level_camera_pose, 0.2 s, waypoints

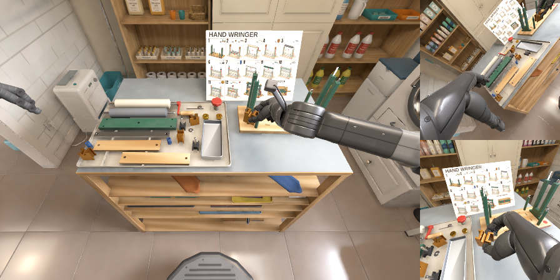R 148 436 463, -54 77 34, 52 -1 85, 19, tips 14 27 124, 23 61 125, 6 61 125, -10 43 56, -22 42 51. L -403 274 258, 0 100 0, -34 0 -94, 96, tips 15 12 123, 21 -106 124, 4 -106 125, -13 -107 122, -28 -104 102. Base. Head 0 50. Camera 1437, 0 77 64, 100 0 0
R537609366446577534552499585019t500500500i500500500m500500500r500500500l500500500 L399568315500600500466500406096t500500500i500500500m500500500r500500500l500500500 B500500500 E500500

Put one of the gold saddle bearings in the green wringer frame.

R550603367452577542566500575004t503527491i498488496m499487494l501500500
